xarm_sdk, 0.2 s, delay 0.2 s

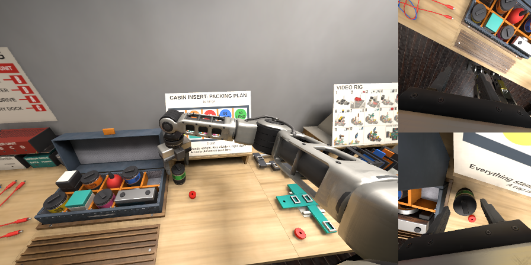R 495 -74 91, 0 0 -100, 27 -96 0, 71. L 330 350 273, 0 0 -100, 0 -100 0, 62. Base. Head -20 34. Camera 123 -30 507, 77 -28 -57, -34 -94 0
right.set_servo_cartesian([494.7, -74.0, 91.2, 179.9, -0.1, 15.6])
right.set_gripper_position(550)
left.set_servo_cartesian([330.5, 349.8, 273.0, 179.9, -0.1, 0.3])
left.set_gripper_position(477)
base.move(0.0, 0.0, 0.0)
head.move(-20.1, 34.5)

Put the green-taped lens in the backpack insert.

right.set_servo_cartesian([495.5, -74.2, 76.3, 179.9, 0.0, 15.6])
left.set_servo_cartesian([330.5, 349.8, 272.8, 179.9, -0.1, 0.3])
